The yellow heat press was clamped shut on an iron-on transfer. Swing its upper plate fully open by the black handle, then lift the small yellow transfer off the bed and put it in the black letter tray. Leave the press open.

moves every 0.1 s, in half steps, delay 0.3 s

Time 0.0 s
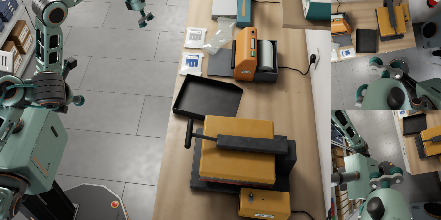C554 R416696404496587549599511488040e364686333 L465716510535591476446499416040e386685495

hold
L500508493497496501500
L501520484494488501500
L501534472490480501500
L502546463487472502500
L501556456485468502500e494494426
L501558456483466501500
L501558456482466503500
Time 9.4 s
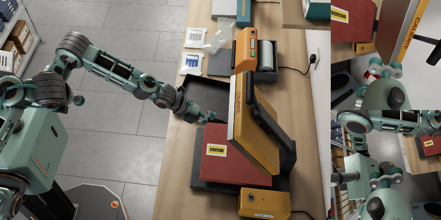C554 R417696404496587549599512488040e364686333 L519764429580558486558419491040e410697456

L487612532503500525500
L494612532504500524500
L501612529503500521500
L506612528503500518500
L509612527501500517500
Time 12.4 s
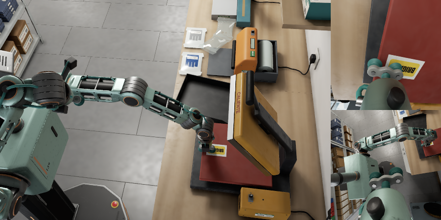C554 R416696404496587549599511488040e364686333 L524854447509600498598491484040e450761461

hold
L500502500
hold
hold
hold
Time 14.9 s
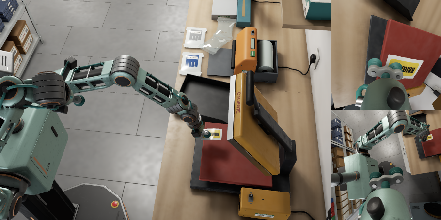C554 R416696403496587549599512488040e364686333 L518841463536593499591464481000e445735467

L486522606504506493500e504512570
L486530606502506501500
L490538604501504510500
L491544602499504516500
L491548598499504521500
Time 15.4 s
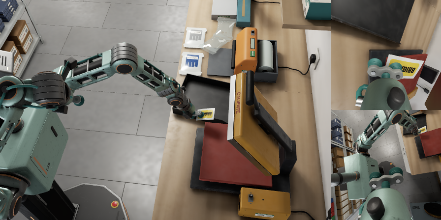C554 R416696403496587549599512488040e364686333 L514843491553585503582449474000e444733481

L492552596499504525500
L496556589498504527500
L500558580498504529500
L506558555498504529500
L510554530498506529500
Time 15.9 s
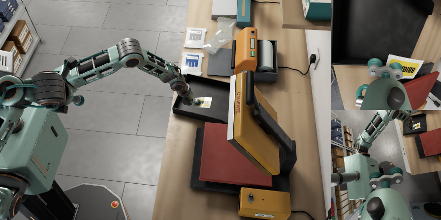C554 R416696404496587549599511488040e364686333 L512855517541591500587461471000e447745497

L513550510498506527500
L512546503499504525500
L509540501498502518500
L503534502499500509500
L499520502500500504500
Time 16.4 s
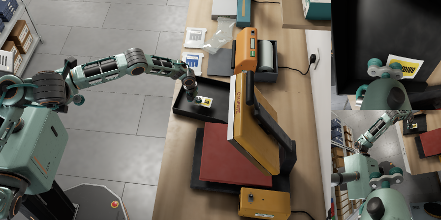C554 R416696404496587549599511488040e364686333 L514869530517599497593483467000e448769506

hold
L501498498
hold
hold
L500498500501500498530
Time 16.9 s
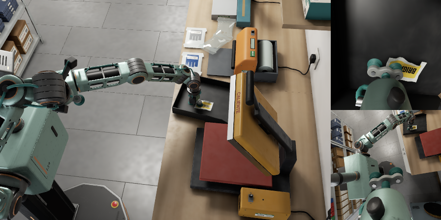C554 R416696404496587549599512488040e364686333 L515877530508600496594491466000e446784508

hold
hold
hold
hold
hold
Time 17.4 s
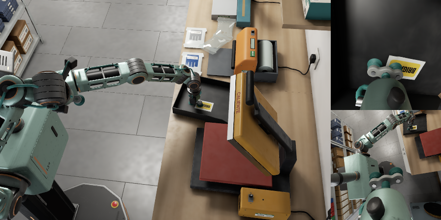C554 R417696404496587549599512488040e364686333 L515877530509600496593491466000e446784508

hold
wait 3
L500496500
L498480499
L498458499
L490440494504500493500
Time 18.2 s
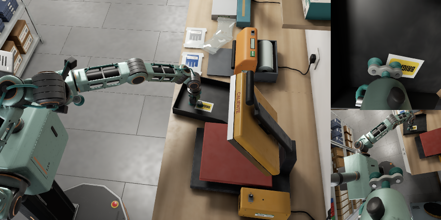C554 R416696404496587549599511488040e364686333 L515877530509600497593491466040e446784508

L480428490509500485500
L468422487512500477500e503358457
L461424487515498472500e492368460
L456428487516498470500e484382457
L458432488515498472500
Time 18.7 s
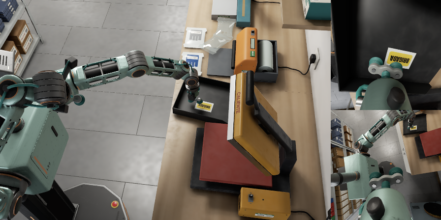C554 R417696404496587549599512488040e364686333 L513866529514599499593487465040e449766504

L461434487515500472500
L463438487514500473500
L471450489511500479500
L480466490507500485500
L490484496
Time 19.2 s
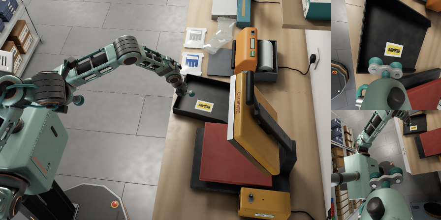C554 R416696404496587549599512488040e364686333 L503847526540591512587467463040e444736493

hold
hold
hold
hold
hold
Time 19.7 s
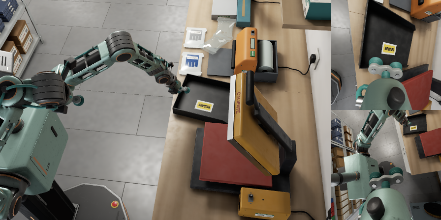C554 R416696404496587549599511488040e364686333 L499839524550585517583459461040e441728489

hold
hold
L500500500
hold
hold
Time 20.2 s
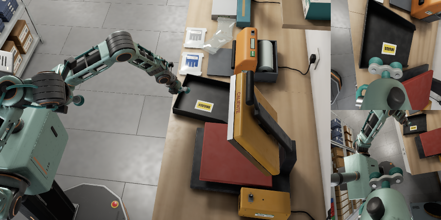C554 R416696403496587549599511488040e364686333 L499839524550585517583459462040e441728489

hold
hold
hold
hold
hold
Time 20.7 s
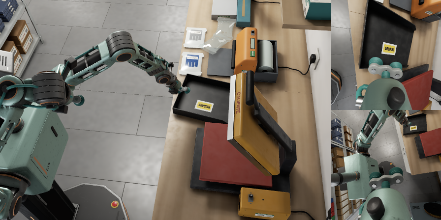C554 R416696404496587549599511488040e364686333 L499839524550585517583459462040e441728489

hold
hold
hold
hold
hold
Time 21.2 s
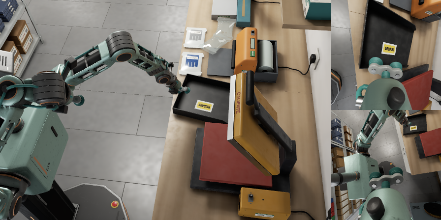C554 R416696404496587549599511488040e364686333 L499839524550585516583459462040e441728489

done
